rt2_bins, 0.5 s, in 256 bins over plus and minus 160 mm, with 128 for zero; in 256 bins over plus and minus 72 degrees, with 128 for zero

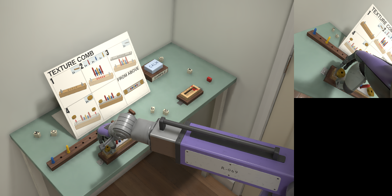R 695 92 58, 0 0 -100, 97 -26 0, 37, tips 14 21 121, 23 73 123, 6 73 122, -8 29 70, -18 31 62. Base. Camera 115 638 1030, 43 -59 -68, -81 -59 0

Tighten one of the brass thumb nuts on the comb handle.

0 127 118 167 128 128 129 161 128 128 128 128 128 128 128 127 129 128 129 131 128 128 130 128 128 128
